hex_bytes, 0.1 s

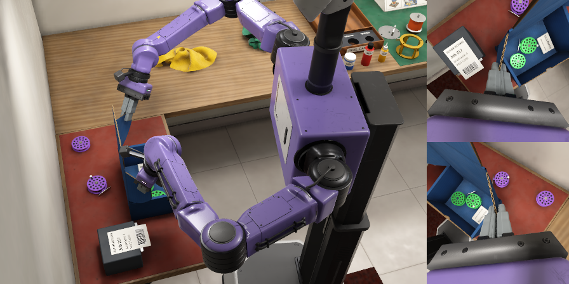R -246 1227 1173, -30 80 -52, -87 -1 49, 6. L -166 1225 895, -31 94 15, 45 1 89, 2. Base. Camera 1429, 2 75 66, 100 -3 0

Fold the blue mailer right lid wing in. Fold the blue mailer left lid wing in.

7F97C780076680C8B5FFF7F583C80385980D731FEA800800800
